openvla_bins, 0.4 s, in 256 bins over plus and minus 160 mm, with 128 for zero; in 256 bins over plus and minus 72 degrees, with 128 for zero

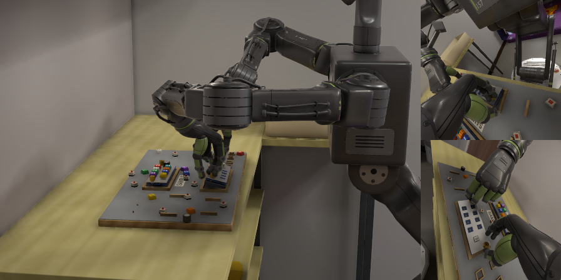R 14 43 1846, 2 97 26, -81 16 -56, 27, tips 14 24 124, 25 67 126, 6 67 126, -10 41 64, -21 39 59. L -6 77 1708, 0 97 25, -74 17 -65, 16, tips 15 -28 124, 27 -59 124, 7 -58 123, -10 -40 66, -22 -39 59. Base. Camera 581, 0 -97 -26

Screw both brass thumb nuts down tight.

128 128 129 128 83 117 61 129 132 129 128 127 128 128 127 128 128 128 129 128 128 128 129 128 128 128 84 116 55 128 128 128 128 125 129 129 125 129 128 128 128 128 128 128 128 128 128
